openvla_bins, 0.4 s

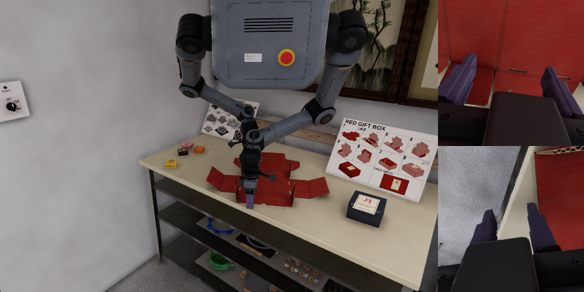R 132 237 1223, 2 93 38, 19 -37 91, 43. L 147 111 1457, 2 92 39, -17 38 -91, 90. Base. Camera 1533, -2 -92 -39

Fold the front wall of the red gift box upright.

126 130 127 129 127 127 117 128 128 128 128 129 129 243 128 128 128
